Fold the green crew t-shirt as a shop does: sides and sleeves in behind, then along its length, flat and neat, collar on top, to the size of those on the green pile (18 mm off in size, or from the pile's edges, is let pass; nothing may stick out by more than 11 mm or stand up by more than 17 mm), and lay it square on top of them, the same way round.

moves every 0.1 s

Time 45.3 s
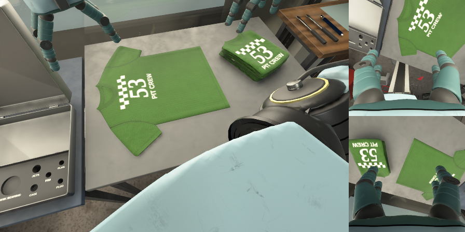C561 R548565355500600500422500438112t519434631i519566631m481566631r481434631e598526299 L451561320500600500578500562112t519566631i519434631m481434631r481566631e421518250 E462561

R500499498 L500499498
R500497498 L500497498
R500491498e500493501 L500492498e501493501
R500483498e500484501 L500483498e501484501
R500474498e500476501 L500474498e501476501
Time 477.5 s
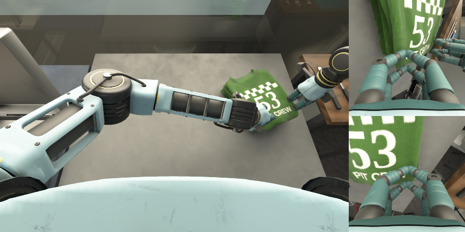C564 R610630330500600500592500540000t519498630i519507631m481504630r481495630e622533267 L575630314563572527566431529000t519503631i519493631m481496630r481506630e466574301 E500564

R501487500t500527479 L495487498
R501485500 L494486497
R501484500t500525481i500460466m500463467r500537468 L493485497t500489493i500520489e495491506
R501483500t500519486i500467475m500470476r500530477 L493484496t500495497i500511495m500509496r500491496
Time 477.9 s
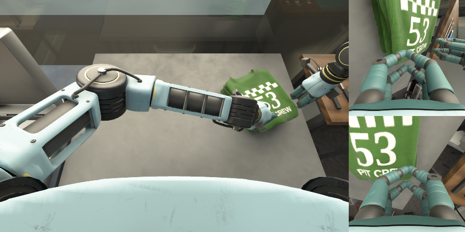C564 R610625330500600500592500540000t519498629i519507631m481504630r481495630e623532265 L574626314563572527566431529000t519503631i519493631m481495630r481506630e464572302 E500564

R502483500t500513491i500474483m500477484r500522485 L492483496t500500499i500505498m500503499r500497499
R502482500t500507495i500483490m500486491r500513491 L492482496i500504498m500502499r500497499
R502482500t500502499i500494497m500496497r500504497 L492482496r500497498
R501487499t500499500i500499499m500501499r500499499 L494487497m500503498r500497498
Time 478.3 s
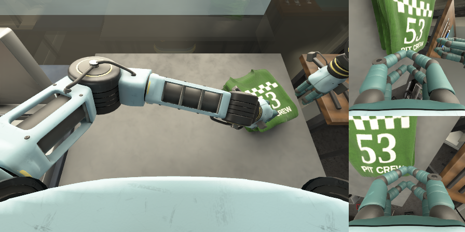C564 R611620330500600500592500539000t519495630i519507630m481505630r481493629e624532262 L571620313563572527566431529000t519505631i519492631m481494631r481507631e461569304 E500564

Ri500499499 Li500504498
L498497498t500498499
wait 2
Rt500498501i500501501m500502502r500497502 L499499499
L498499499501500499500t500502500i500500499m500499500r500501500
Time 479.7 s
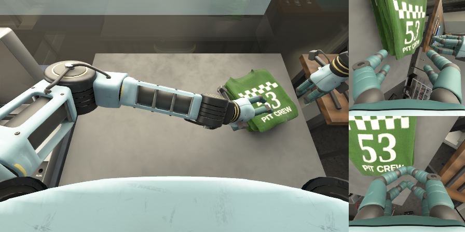C564 R612619330500600500592500540000t519494629i519504630m481505630r481495630e624531262 L563619313576560525557420519078t519547631i519453631m481454631r481547631e447573306 E500564

Rt500521487i500469477m500469476r500530477 L477502502503506490500t500499500e467509497
Rt500514492i500477485m500477484r500522485 L479502503503506490500i500501500m500501500r500499500
Rt500508496i500486491m500486491r500512492 L481503503503506489500t500499500
Rt500501499i500496497m500496497r500503497 L484503504503505490500
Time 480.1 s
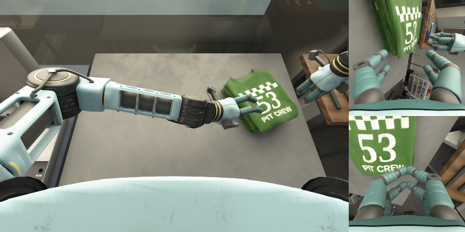C564 R612619330500600500592500540000t519494629i519505629m481505629r481494629e624531262 L557620315584550522548413513076t519546631i519454631m481454631r481546631e437576304 E500564

Rt500498501i500501500m500501500r500498500 L486504504503505491500e479514490
Rt500498501i500501500m500501500 L488504504502505492500e483513490
L489505504501505493500
Rt500505497i500492495m500492495r500508496 L490506504501504493500
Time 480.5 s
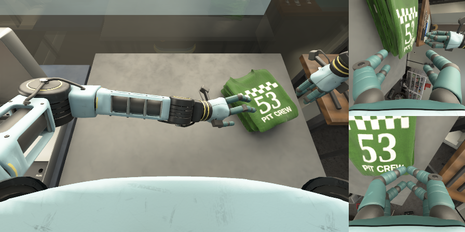C564 R612619330500600500592500540000t519492630i519507630m481506630r481492629e624532262 L553621316589542518541409509076t519546631i519454631m481454631r481546631e430580301 E500564

Rt500516490i500475483m500476483r500524484 L490507504501504493500
Rt500525481i500465468m500465468r500535469 L491508503501504493500
Rt500519487i500471476m500471476r500529477 L491510504501504493500
Rt500513492i500478485m500479485r500521485 L491510504501504493500
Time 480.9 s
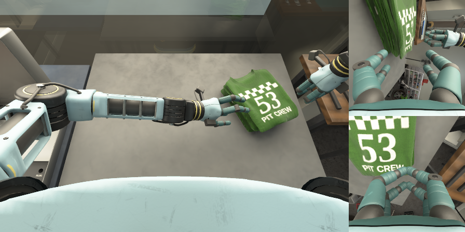C564 R612619330500600500592500540000t519495627i519504627m481504627r481494627e624531262 L550624318593535514535406506076t519546631i519454631m481454631r481546631e427582299 E500564

Rt500507496i500487492m500487492r500513492 L492511504501505492500
Rt500501500i500496498m500496498r500504498 L493512503502505492500
Rt500495502i500505502m500505502r500495502 L493513503502505493500
L494513503501504493500e504503499
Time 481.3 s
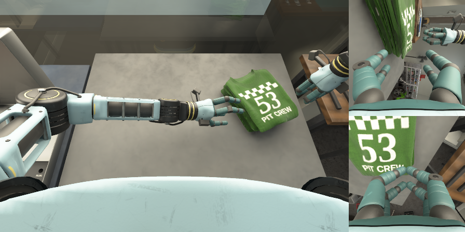C564 R612619330500600500592500540000t519491629i519507628m481507629r481491628e624531262 L548628319596527510527404502076t519546631i519454631m481454631r481546631e426584298 E500564

L495514504501504493500e507501501
Rt500511495i500485491m500484491r500516491 L496511504501503494500e508500502
Rt500523486i500468476m500468476r500532477
Rt500526482i500465469m500465468r500536469
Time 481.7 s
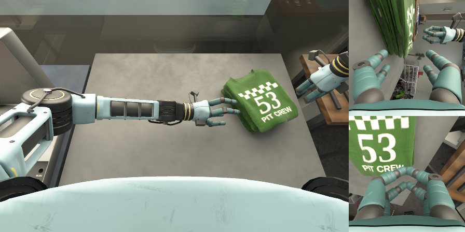C564 R612619330500600500592500540000t519494627i519504627m481504627r481494627e624532262 L548631320598521507521402501076t519546631i519454631m481454631r481546631e428585298 E500564

Rt500519488i500472478m500472477r500528478
Rt500513493i500480486m500480486r500521486 L499500498
Rt500507496i500488492m500488492r500512492
Rt500501500i500497498m500497498r500503498
Rt500495502i500506502m500505502r500494502
Rt500495502m500505502
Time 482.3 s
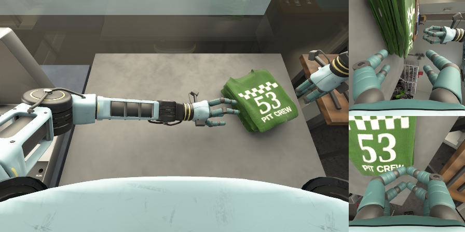C564 R612619330500600500592500540000t519491628i519507627m481507628r481491628e624532262 L548631320598521507521402501076t519546631i519454631m481454631r481546631e428585298 E500564

Ri500504502r500496502
Rt500510495i500485492m500485492r500515492
Rt500523487i500469478m500469477r500532478
Rt500526482i500465469m500465469r500536470
